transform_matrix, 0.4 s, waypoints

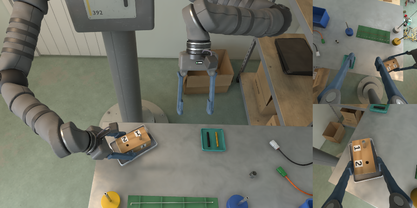R 527 33 33, -26 55 -79, 91 42 -1, 74. L 511 255 231, 56 -2 -83, -5 -100 0, 70. Camera 886 121 819, -56 3 -83, 6 100 0
right matrix: -0.329 0.908 -0.260 0.527 0.722 0.419 0.550 0.033 0.608 -0.007 -0.794 0.033; gripper: 0.074
left matrix: 0.831 -0.045 0.555 0.511 -0.040 -0.999 -0.022 0.255 0.556 -0.004 -0.831 0.231; gripper: 0.070

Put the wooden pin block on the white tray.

right matrix: -0.330 0.908 -0.259 0.533 0.723 0.419 0.549 0.021 0.607 -0.007 -0.794 0.061; gripper: 0.086
